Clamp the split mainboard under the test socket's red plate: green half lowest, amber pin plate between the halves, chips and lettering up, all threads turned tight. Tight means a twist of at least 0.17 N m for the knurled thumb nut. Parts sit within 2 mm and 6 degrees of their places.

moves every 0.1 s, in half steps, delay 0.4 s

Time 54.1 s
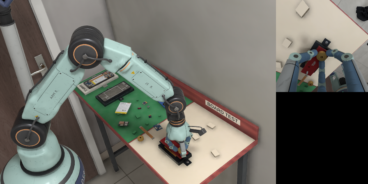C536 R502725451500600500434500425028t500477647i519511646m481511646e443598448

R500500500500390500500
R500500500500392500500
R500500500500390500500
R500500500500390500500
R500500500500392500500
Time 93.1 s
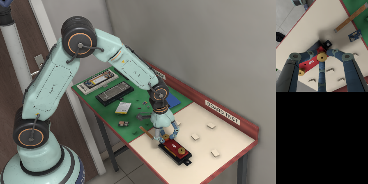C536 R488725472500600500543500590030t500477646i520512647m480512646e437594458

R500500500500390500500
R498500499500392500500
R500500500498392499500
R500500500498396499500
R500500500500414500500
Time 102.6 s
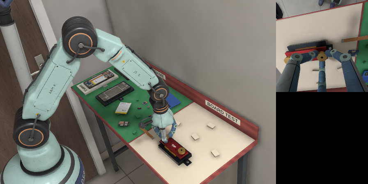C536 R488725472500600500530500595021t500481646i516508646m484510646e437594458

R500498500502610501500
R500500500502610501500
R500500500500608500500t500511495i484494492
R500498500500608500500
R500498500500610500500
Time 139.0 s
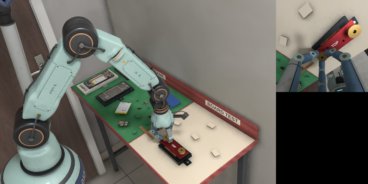C536 R488726472500600500431500428020t500483647i517505646m484510646e437594458

R496500500500522500500t501515493i478505492m510480491
R496500500500514500500
hold
hold
Rt501511495i484501494m510487493
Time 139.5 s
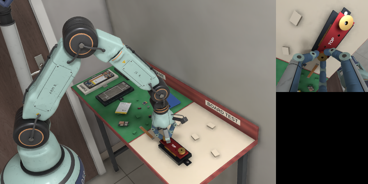C536 R489726472500600500415500448020t500483647i518503646m485513646e437594458

Rt500504498i495501498m503495498
Rt500499500i501501500m499500500
Rt500497500i502503500m496501500
Rt500496499i503504500m494502500
Rt500490499i506508500m490503500
Rt500491499i505510501m494500501
Rt500495500i501507501
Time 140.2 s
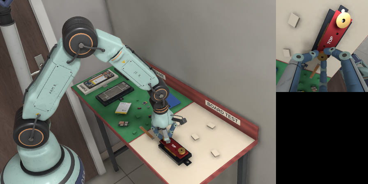C536 R488726472500600500413500451025t500480648i521503646m485514646e437594458

hold
Rt500502500i498501500m500499500
hold
hold
R500494500t500494500i505503500m494502500
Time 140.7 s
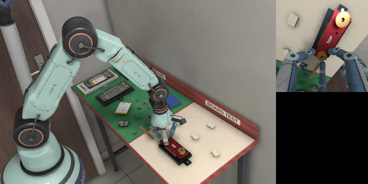C536 R488726472500600500413500451039t500472647i524513647m477514647e437594458

R500486500t500489500i509506500m490505500
R500474500
R498460499501498498500
R495448497501494494500
R492436498501490489500
R486432497503486486500
R484434497503482481500
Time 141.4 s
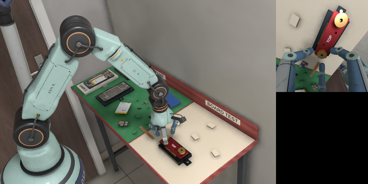C536 R488721472500600500413501451057t500463647i531518647m468518647e434591457

R482444496503482481500
R484456497501484485500
R490470497501490489500
R496482500501494494500
R498492499500498496500
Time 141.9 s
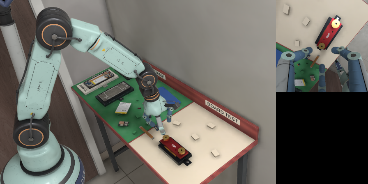C536 R485704471514599503421513441060t500462647i533519647m467519647e416579453

hold
R500500500
hold
hold
hold
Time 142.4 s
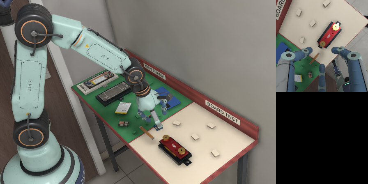C536 R483698471522598505426520436060t500462647i533519647m467519647e410576452

hold
hold
hold
hold
hold
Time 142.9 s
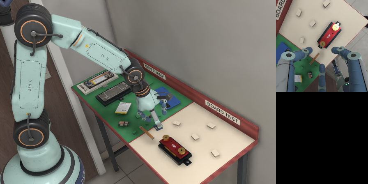C536 R483698471521598505426520436060t500462647i533519647m467519647e410576452

hold
hold
hold
hold
hold
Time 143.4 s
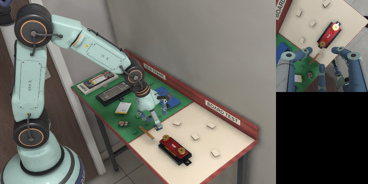C536 R483698471521598505426520436060t500462647i533519647m467519647e410576452

done
